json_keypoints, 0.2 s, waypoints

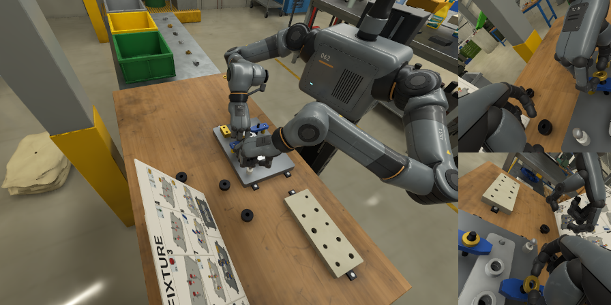R 483 -89 88, 0 1 -100, 58 82 1, 9, tips 16 28 108, 25 61 109, 6 45 64, -14 43 57. L 561 38 135, 1 0 -100, -64 77 -1, 24, tips 17 -18 107, 26 -74 109, 6 -44 75, -13 -40 66. Base. Camera 878 261 626, -45 -46 -76, -77 64 7
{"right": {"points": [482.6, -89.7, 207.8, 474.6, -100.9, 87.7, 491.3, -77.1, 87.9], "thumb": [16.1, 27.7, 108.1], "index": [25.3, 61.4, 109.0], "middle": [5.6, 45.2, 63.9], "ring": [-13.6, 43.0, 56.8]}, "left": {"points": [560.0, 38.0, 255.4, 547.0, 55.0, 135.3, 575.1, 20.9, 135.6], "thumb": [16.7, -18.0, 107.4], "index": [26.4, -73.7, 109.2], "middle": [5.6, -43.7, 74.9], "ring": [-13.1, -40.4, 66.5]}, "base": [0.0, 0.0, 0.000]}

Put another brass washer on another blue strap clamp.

{"right": {"points": [482.5, -89.8, 197.0, 477.1, -97.3, 76.9, 488.6, -81.0, 77.0], "thumb": [18.2, 34.8, 105.1], "index": [24.8, 55.4, 106.0], "middle": [5.6, 45.1, 64.2], "ring": [-13.4, 42.7, 57.1]}, "left": {"points": [560.2, 37.7, 255.3, 547.4, 54.6, 135.2, 575.3, 20.7, 135.5], "thumb": [16.7, -17.9, 107.4], "index": [26.5, -73.7, 109.1], "middle": [5.6, -43.5, 74.1], "ring": [-13.3, -40.4, 65.8]}}
